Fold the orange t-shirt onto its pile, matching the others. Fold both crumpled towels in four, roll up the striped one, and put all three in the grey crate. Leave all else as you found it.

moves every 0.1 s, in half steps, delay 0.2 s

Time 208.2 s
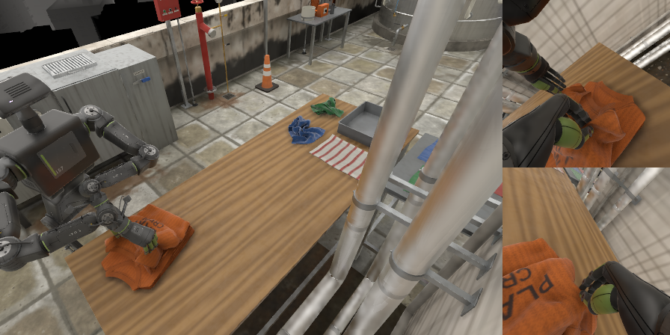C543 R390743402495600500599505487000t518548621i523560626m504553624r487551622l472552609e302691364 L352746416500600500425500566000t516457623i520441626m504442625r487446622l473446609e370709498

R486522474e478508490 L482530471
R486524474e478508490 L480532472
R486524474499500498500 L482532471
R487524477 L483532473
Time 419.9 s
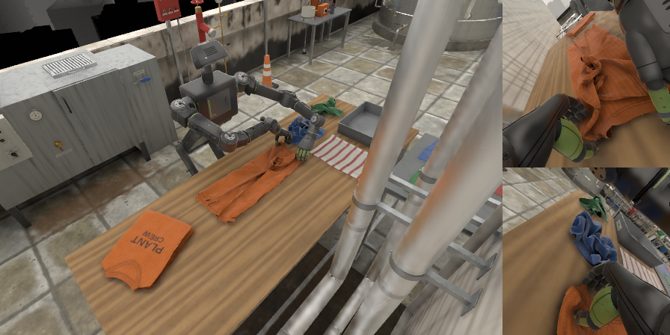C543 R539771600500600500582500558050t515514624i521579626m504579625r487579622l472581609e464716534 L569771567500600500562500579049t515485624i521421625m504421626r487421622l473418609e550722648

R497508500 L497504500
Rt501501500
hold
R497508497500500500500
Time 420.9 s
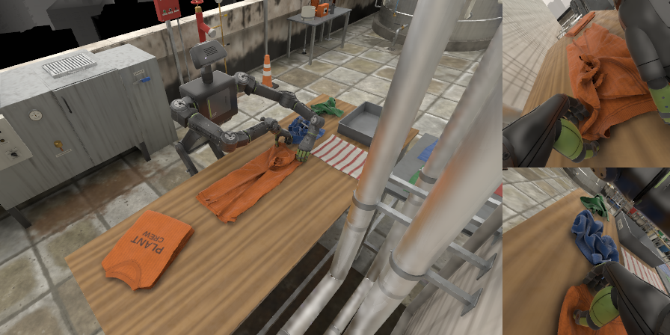C543 R539771600500600500582500558050t515514624i521579626m504579625r487579622l472581609e464716535 L569772567500600499562501579049t515485624i521421626m504421625r487421622l473418609e549723648

Rt502501500
hold
Ri500499500r500496500l500496500 Lt500499500i500502500r500504500l500505500
Rt501508499i500496499m501498499r500494500l500494500 Lt500494500i500504499m500501500r500506500l500507500
Rt501515498i500492499m501496499 Lt500499500i500502499m501500500r500502500l500502500
Rt501519497i500491499m500494499 Lt500494499i500504499m500502499r500504500l500503500
Rt502518496i500491499m500494499r500497500l501497500 Lt500499500i500502500m500504500r500499500l500499500
Rt501511498m500495499r500496500l501496500 L499500501t500495500i500502500m500501500r500502500l500502500
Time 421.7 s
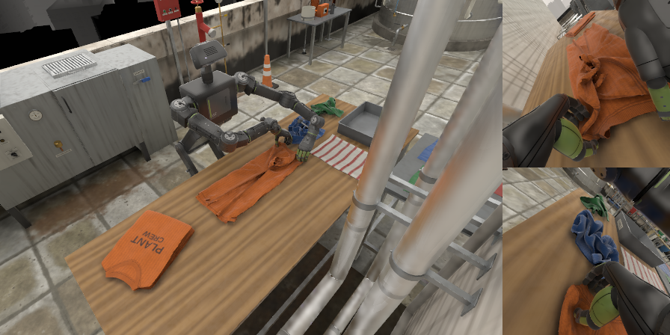C543 R539771600500600500582501558038t515521624i521573625m504576625r487574622l472576609e464716534 L569772567500600500562501579045t515482624i521424625m504422625r487425622l473423609e549723648

Rt501503500i500498500m500496500r500494500l500494500 Lt500501501m500502501r500498500l500498500
R497500500t500498502l500495500 Lt500495499i500503500m500501500r500503500l500503500
Rt500497502i500500501r500497500 Lt501489498i500506500m500503500r500504500l500504500
Rt500495502i500502501m500500501r501500500l500501500 Lt501482496i500510499m500505499
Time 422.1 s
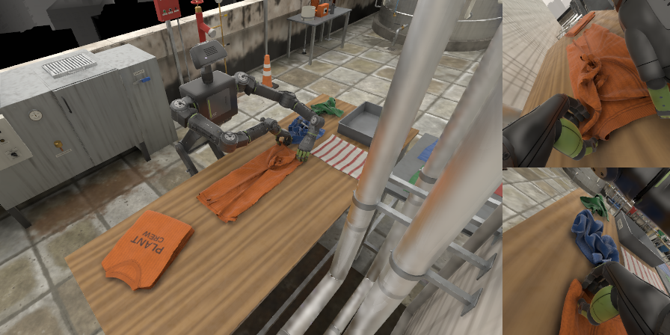C543 R539772600500600500582500558022t515532622i521567624m504571624r487569622l472570609e464717534 L569772567500600500562501579040t515479624i521425625m504424625r487426622l473424609e549723648

Rt500491502i500504501m500502501r500504500l500505500 Lt501487497r500503500l500503500
Rt500489502i500505501m500503501r500507500l500507500 Lt500496499i500505499m500504500r500504500l500504500
Rt500489501i500504500 Lt499503501r500504500l500504500
Rt500489501 Lt499505502i500500501r500504500l500503500
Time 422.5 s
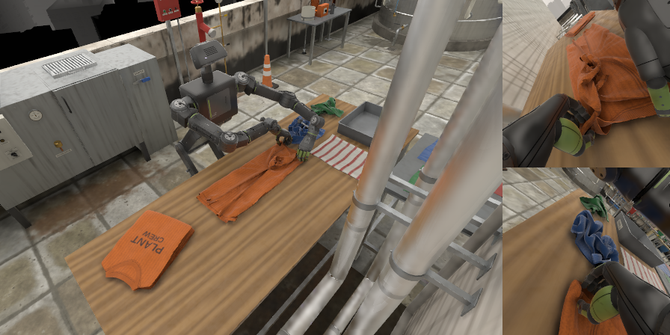C543 R539771600500600500582500558027t515529623i521570625m504571625r488570622l472572609e464716534 L569772567500600500562501579017t516463621i521434624m504428624r487431622l473429609e549723648

Rt500490501 Lt499505502l500502500
Lt499504501i500499500l500502500
Rt500497501m500499500r500496500l500496500 Lt500503501i500499500r500501500
Rt500505500i500498500m500498500r500494500l500494500 Lt500503501i500498500r500499500l500499500
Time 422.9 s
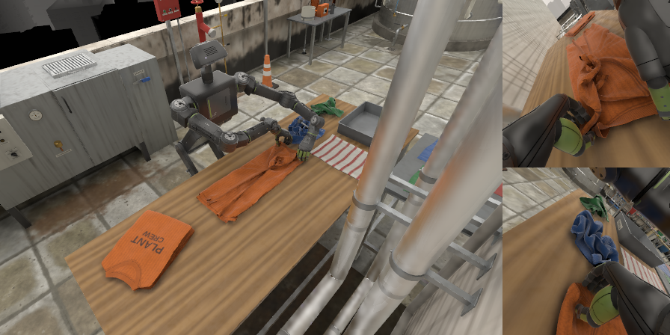C543 R539771600500600500582500558037t515521624i521573625m504573626r487574622l472576609e464716534 L569772567500600500562501579022t515469623i521434625m504429625r487435622l473433609e549723648

Rt501511498i500495499m500497499 Lt500505501i500497501m500500501r500496500l500495500
Rt501515497i500493499m500496499r500497500l500497500 Lt500506501i500495501r500493500l500493500
Rt501511498r500498500l500498500 Lm500499500
Rt500503500i500498500r500497500l500498500 Lt500503500i500496500m500499500
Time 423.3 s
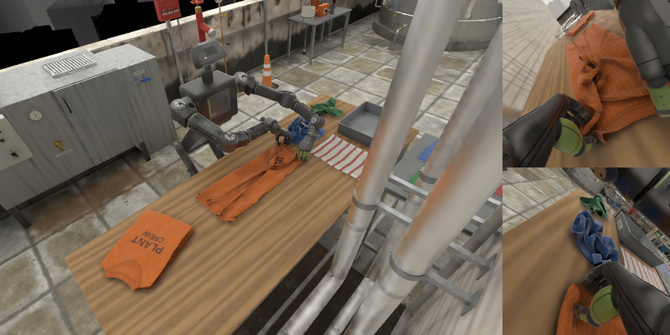C543 R539771600500600500582500558032t515524624i521571625m504571625r487569622l472570609e464716534 L569772567500600500562500579026t515473624i521433625m504429625r487434622l473432609e549723648

Rt500499501r500497500l500497500 Li500496500
Rt500498501i500501500m500499500r500497500
Rt500497501l500498500 Lt500499500r500503500l500503500
Rt500496501i500501501r500501500l500501500 Lt500493499i500502500m500501500r500506500l500505500
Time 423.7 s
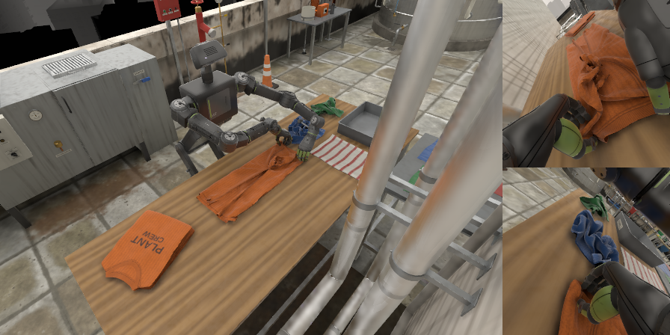C543 R539772600500600500582500558021t516532623i521567624m504569625r487565622l472567609e464716534 L569772567500600500562500579033t515477624i521430625m504429625r487428622l473426609e549723648

Rt499494501i500502501m500501500r500504500l500504500 Lt501486497i500506499m500503499l500505500
Rt499493501r500506500l500505500 Lt502481495i500510498m500505499
Rt499495501i500499500m500500501r500503500l500502500 Lt502482495i500510498m500506499l500502500
Rt500495501i500499500 Li500508498m500505499r500502500l500502500
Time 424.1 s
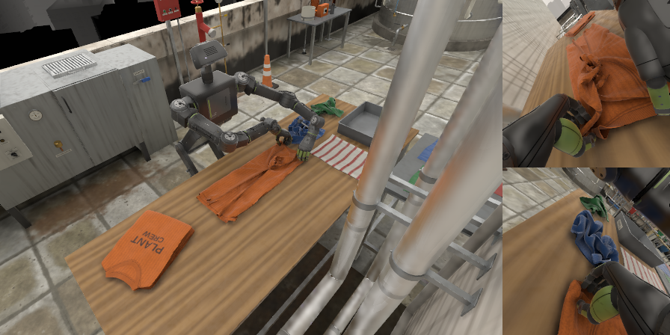C543 R539771600500600500582500558024t515529623i521568625m504569625r487568622l472570609e464716534 L569772567500600500562500579017t516465622i521435624m504431624r487434622l473432609e549723648

Rt500500501i500498500r500495500l500495500 Lt500496499i500504499m500503500r500503500l500503500
Rt500505499i500496499m500499499r500494500 Lt499502501i500502500r500504500l500504500
Rt501509499i500495499m500498499 Lt499504502i500501501
Rt501514496i500492498m500496498l500498500 Lt499504502m500500501r500502500l500502500
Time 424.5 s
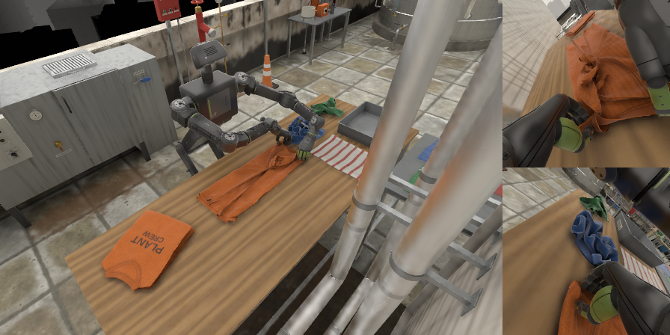C543 R539771600500600500582500558022t515530624i521566625m504568625r487565622l472567609e464716534 L569772567500600500562500579007t516459621i521438624m504435624r487437622l473435609e549723648

Rt501516495i499492498m500495499r500499500 Lt500501501i500501500m500501501r500502500l500502500
Rt502519493i499490497m500494499r500498500l500498500 Lt500498499i500502499m500502500r500502500l500502500
Rt502512496r500497500l501497500 Lt500499500i500501500r500502500l500502500
Rt502510496i500492498m500496499r500497500 Li500501500
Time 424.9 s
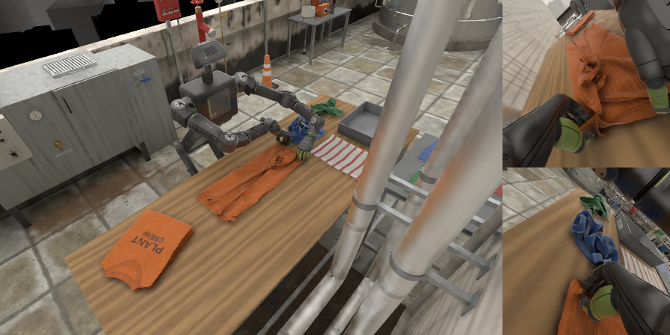C543 R539772600500600500582500558004t516542620i521560624m504563624r487563622l472565609e464717534 L569772567500600500562500579010t516462623i521439624m504436625r487440622l473438609e549723648

Rt501508497r500497500l500497500 Lt500494498i500504499m500503499
Rt502511496i500490498m500497500 Lt501487495i500508498m500505499
Rt502516493i499488496m500496499r500498500l500498500 Lt502479491i499512496m500507498r500501500l500501500
Rt502518492i499487495m500495499r500498500l500498500 Lt502480491i499513496
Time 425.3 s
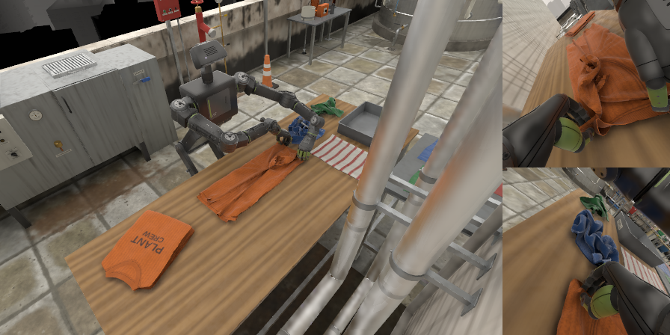C543 R539772600500600500582500558000t516544620i521559624m504559623r487559622l472561609e464717534 L569772567500600500562500579006t516460622i521440624m504438624r487441622l473439609e549723648

Ri499486494m500495498r500497500l500497500 Lt503481491i499513495m500506498r500502500l500502500
Rt503519491i500485494m501494498 Lt503481491i500514495
Lm501506498r500502500l500502500
Rr500499500l500499500 Lt503480491i500515495m501507498
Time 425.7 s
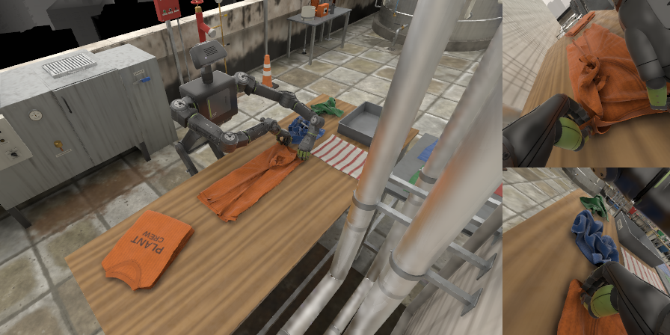C543 R539772600500600500582500558000t516545621i521559625m504558624r487555622l472558609e464717534 L569772567500600500562500579000t515456621i521441624m504440624r487443622l473441609e549723648

Lt503480490
Ri499484494 Li499516494r500502500l500501500
Rt502519490 Lt503479489m500508497l500502500
Rl500499500
Rt502520490m500493497r500499500 Lt503478489
hold
Lr500501500
Li498516494
R497500500m500494498 L497498500
R492492494499500501500 L493490496500500500500
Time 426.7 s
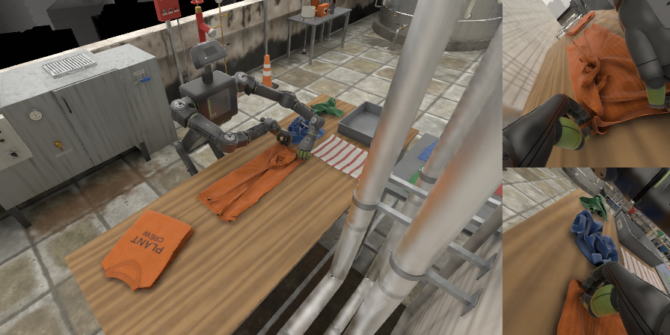C543 R539772600500600500582500558000t516545621i521559625m504558624r487554622l472556609e464717534 L569772567500600500562500579000t515456622i521441625m504441625r487446622l473444609e549723648

R486482489497500503500i499483494 L486480489499500501500i500517494
R479468482496500504500t502520490m500494498r500499500l500499500 L477466480496500504500l500501500
R473458476496500504500 L472456474494500506500t504477489m500508497
R469454472497500503500t502520490i497483493r500499500l500499500 L469452472r500501500
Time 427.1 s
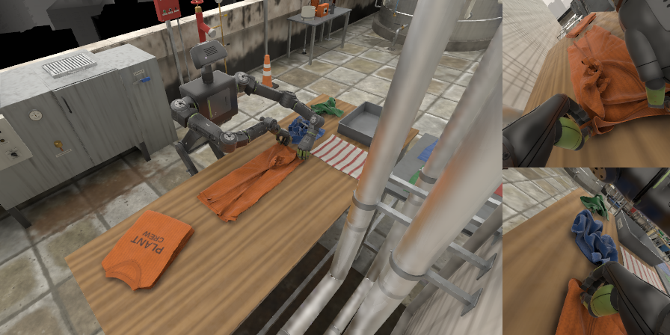C543 R537768598498600498582503558000t516546621i523558625m504555624r487554622l472556609e463714532 L567768565498600498561503579000t515457622i520442625m504442625r487446622l473444609e550722647

R468456470t502520490m501495498r500499500l501499500 L468452470i500517493
R468456470499500501500i498482493 L468454470t504476488l500501500
R468458470 L468456470r500501499
R468458470t503520490 L465456470
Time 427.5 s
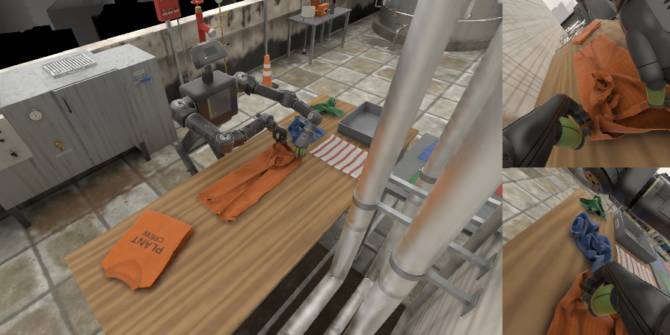C543 R530759591497600496582505558000t515547621i521559626m504555624r487552622l473554609e459709524 L560759558496600497561505579000t516457622i522442626m503442625r487446622l473445609e550720644

R466458469r500499500l500499500 L465458470m501508497
R465458470t503521489 L466458469
R466456469m500494497 L466458469
R466458469e473470470 L466458469
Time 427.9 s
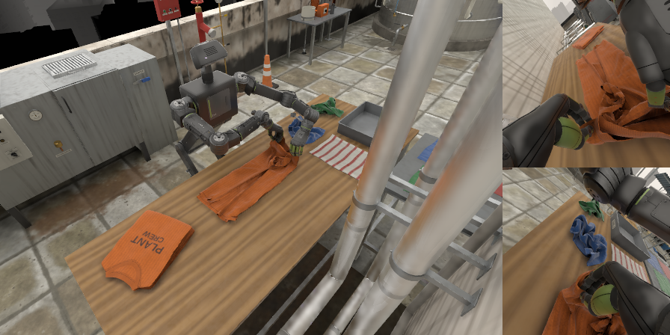C543 R523750584497600496582505558000t516547621i522559626m504555624r487552622l473554609e453705516 L553750551496600497561505579000t516457622i522442626m504442625r487447621l473446609e550718639

R466458469i498481492 L466458469e500480472
R466458469m501494497 L465458470
R466456469 L466456469
R466458469503500500500 L465460470
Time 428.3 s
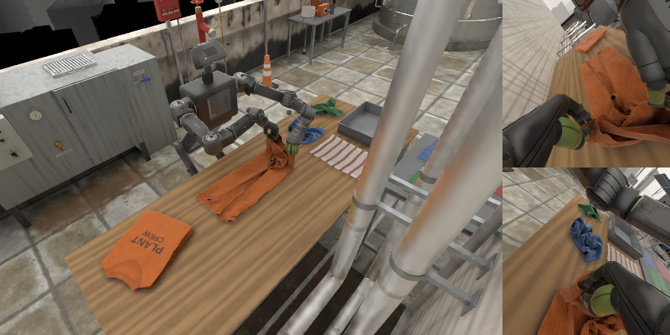C543 R516741577497600496582505558000t516547621i521559626m503555624r487551622l473553609e447699510 L546741544496600497561505579000t516457622i522442626m504442625r487447621l473446609e551714633

R466456469 L466458469
R468458470 L466456469500500497500
R468458470501500499500 L466456469
R466456469 L465458470501500499500
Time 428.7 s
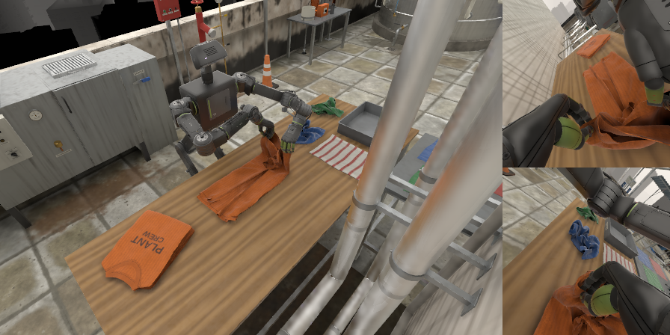C543 R510733570497600497582504558000t516547621i521559626m504555624r487551622l473553609e439695504 L539732537497600497561504579000t516457622i522442626m504442625r487447621l473446609e549709625

R466456469 L465458470501500499500
R466458472501500499500 L468458470
R468458470 L468456470501500499500
R468456470 L468456470
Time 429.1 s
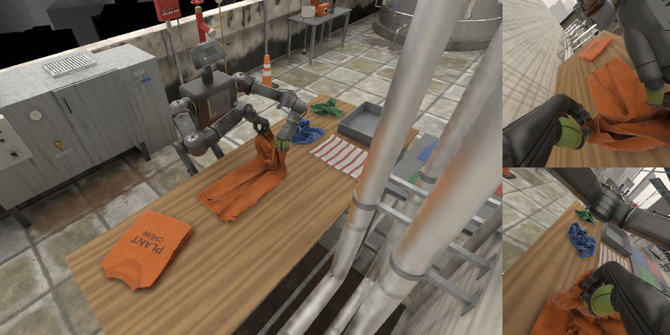C543 R503724563498600498582503558000t516547621i521559626m504555624r487551622l473553609e430692500 L532723530498600498562503579000t516457622i522442626m504442625r487447621l473446609e547704617

R468456470503500500500 L466456472
R468456470 L466458472500500497500
R468458470501500499500 L468458470
R466458472 L468458470501500499500
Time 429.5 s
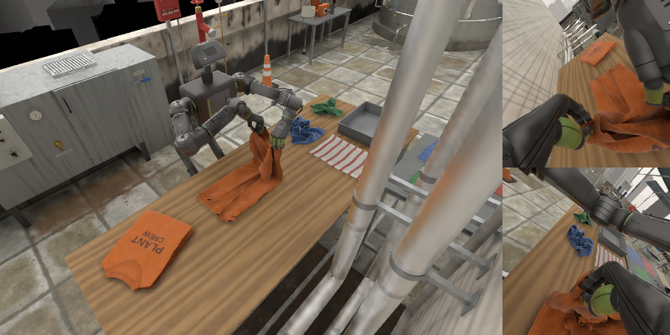C543 R496714556499600499582501558000t516547621i521559626m504555624r487551622l473553609e421689497 L525714523499600499562501579000t516457622i522442626m504442625r487447621l473446609e543697608

R469458472501500499500 L469458472
R476464479 L473464479e479466473
R483474486e480488497 L482474487
R492486494e486490497 L492486494
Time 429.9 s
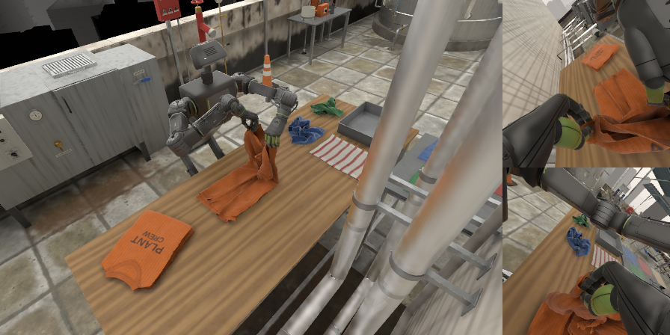C543 R489706550500600500582500558000t516547621i521559626m504555624r487551622l473553609e414686495 L519706517500600500562500579000t516457622i522442626m504442625r487447621l473446609e538690601

hold
hold
hold
hold
